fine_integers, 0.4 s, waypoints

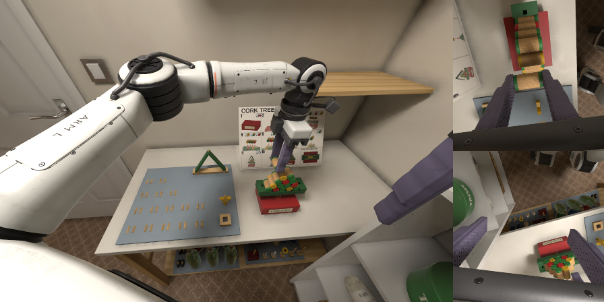R 310 -200 384, 0 0 -100, 0 100 0, 128. L 529 -6 222, -1 1 -100, -91 -41 1, 43. Base. Head 20 41. Camera 149 29 569, 71 26 -66, 35 -94 0
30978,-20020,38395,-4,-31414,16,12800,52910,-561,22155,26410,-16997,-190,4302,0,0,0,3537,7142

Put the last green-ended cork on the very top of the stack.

30987,-20027,38384,-3,-31412,-6,12800,53625,-3971,22320,26428,-17010,-42,3105,-19,4,-2,3537,7142
